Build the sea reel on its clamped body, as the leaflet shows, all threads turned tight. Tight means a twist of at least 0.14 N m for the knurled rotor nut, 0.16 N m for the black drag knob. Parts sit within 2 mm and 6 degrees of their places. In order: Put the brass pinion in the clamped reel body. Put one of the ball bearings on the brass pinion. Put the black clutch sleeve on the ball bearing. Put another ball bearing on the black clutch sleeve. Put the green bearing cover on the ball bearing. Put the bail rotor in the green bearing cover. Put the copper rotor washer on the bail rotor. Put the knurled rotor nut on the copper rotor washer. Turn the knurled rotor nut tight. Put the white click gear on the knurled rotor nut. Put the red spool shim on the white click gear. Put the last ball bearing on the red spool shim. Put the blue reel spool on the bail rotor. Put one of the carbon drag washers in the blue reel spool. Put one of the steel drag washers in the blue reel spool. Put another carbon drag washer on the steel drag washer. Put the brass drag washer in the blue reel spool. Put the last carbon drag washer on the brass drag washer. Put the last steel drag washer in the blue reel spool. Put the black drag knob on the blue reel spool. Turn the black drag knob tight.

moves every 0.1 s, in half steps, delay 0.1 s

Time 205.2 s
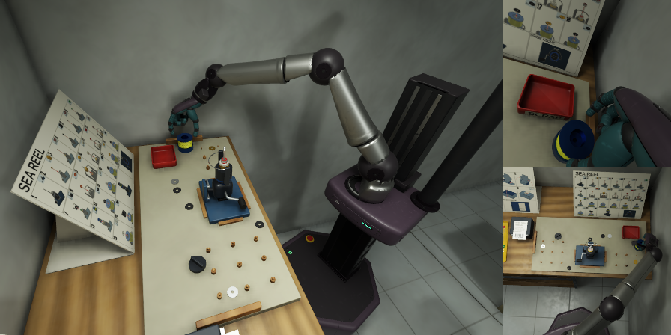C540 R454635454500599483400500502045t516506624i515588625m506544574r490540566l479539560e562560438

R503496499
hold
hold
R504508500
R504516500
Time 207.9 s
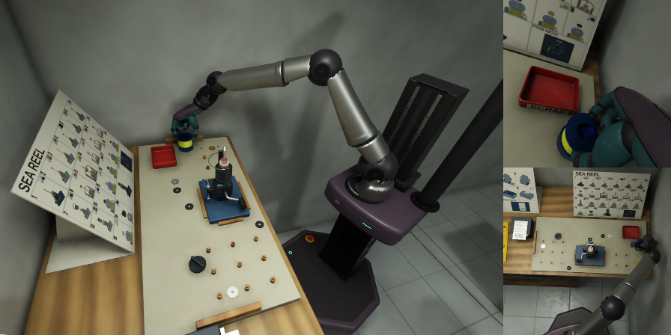C540 R454639454500599483400500502026t515518624i515574625m506544567r490540560l479539554e562561439

R531414452500498500500m500500497r500501497l500501498
R546404430498496499500
R556402417498494499500
R561404410498494499500m500501498r499501499l500501499
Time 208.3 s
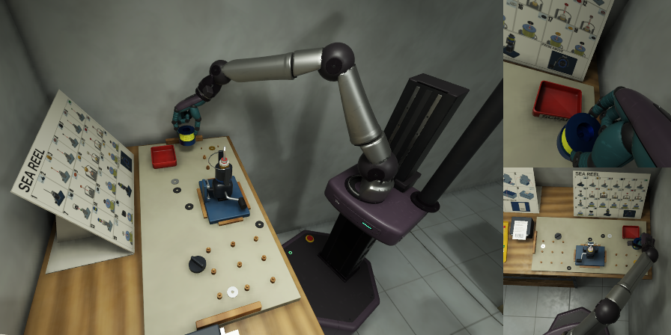C540 R459628447500598483400500501026t515518624i515574625m506544565r491541557l479540552e566555434

R561406408500494500500
R563408404500494500500
R565410405500494500500r500502499l500501499
R565410403
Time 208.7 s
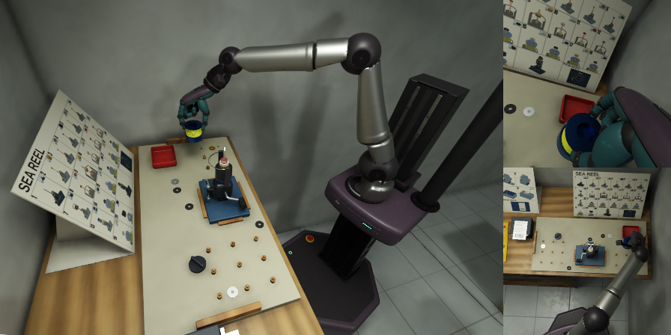C540 R469612431500598483400500498027t515518624i515574625m506545563r490542556l478541551e581545424

R565412403498494499500
R565412403
R565414403497494501500
R566418401500494500500
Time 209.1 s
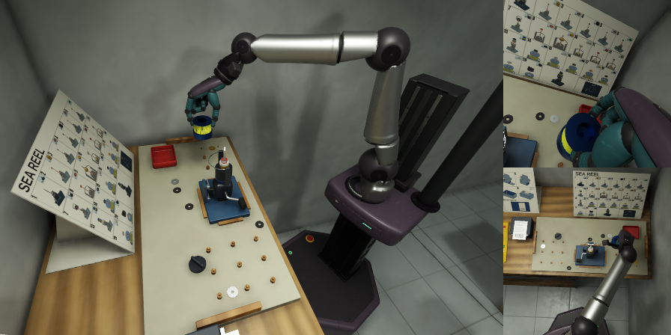C540 R479599416501598482400500495027t515518624i515574625m506545563r490543556l478542551e593540418

R567420399500494500500
R569428394500494500500
R568440396500494500500
R561472410500494500500
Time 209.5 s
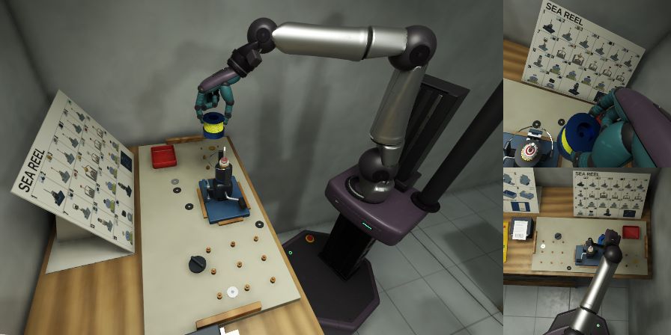C540 R489588400501598482400499492027t515518624i515574625m506545563r490543556l478542551e604537413

R548504431
R532530457
R515538478498498499500t500514498
R507530492
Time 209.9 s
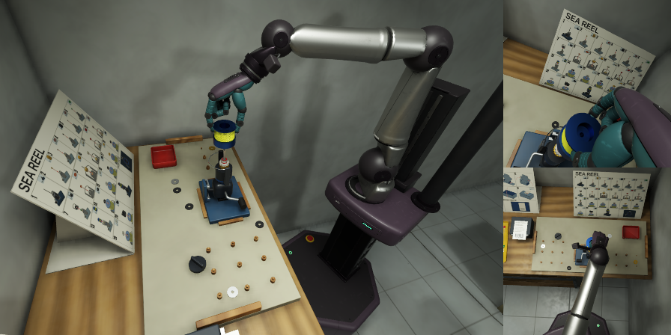C540 R495590392501598482400499490027t515518624i515574625m506545563r490543556l478542551e610537412

hold
R502506501
hold
hold
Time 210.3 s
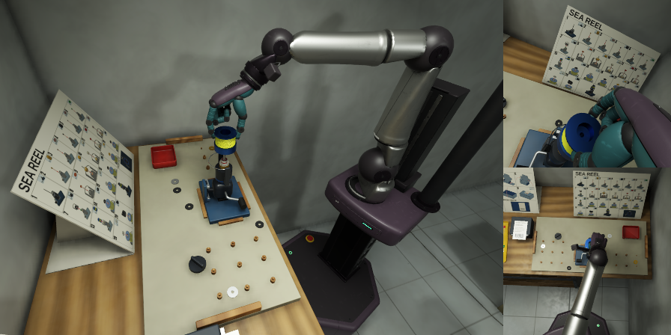C540 R495592391501598482401500490027t515518624i515574625m506545563r490543556l478542551e610537412

hold
hold
R499500504
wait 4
R502502501
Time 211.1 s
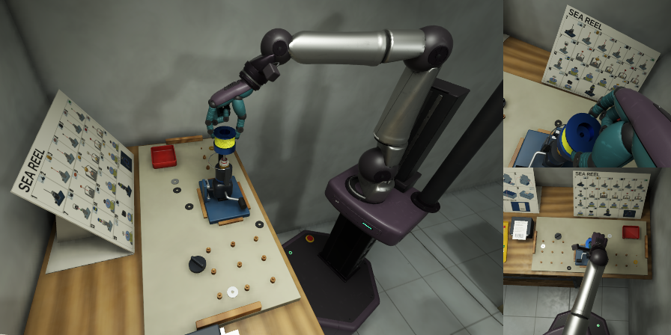C540 R495592391501598482401500490027t515518624i515574625m506545563r490543556l478542551e609537412

R503504499
R503508499
R503508499
R502508501
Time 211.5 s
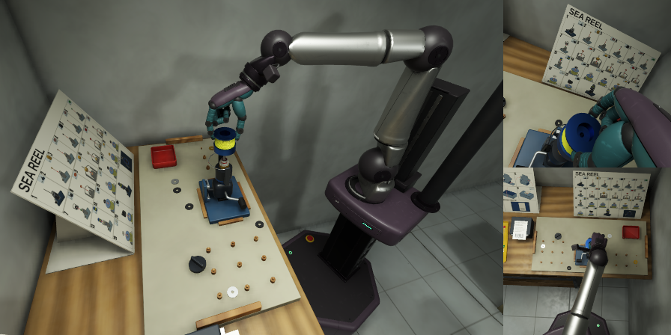C540 R495593391501598482401500490027t515518624i515574625m506545563r490543556l478542551e609537412

R502508501
R502506501
hold
hold
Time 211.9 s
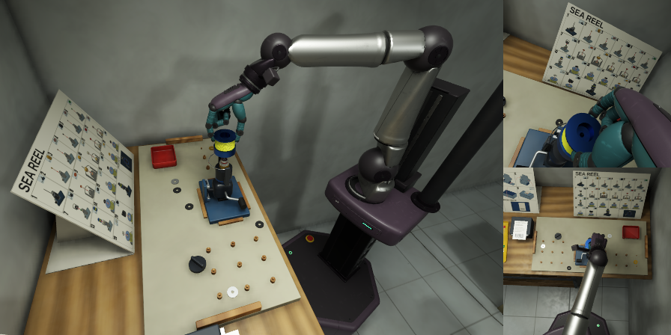C540 R495595391501598482401500490027t515518624i515574625m506545563r490543556l478542551e609537412

hold
R501510503
R501522503
R501538503
R501546503
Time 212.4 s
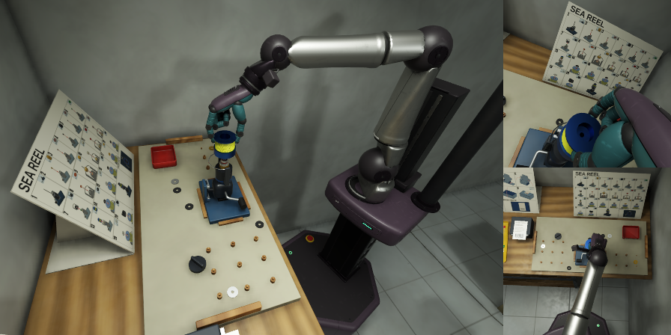C540 R495597391501598482401500490027t515518624i515574625m506545563r490543556l478542551e609537412

R502546501
R502538501t501511498i502489498
R502524501t500504500i500496500
R502512501t500499500i500501500
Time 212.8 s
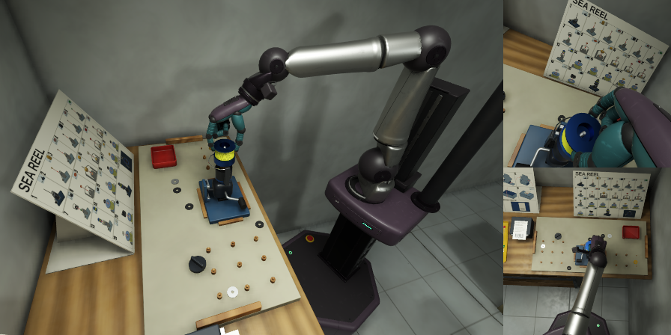C540 R495603391501598482401500490027t515517624i515574625m506545563r490543556l478542551e608537412

Rt500497500i500503500
Rt500495500i500505500
Rt500488500i500512500m500499505r500498504l500498504
Rt500490500m500498507r500499503l500499503
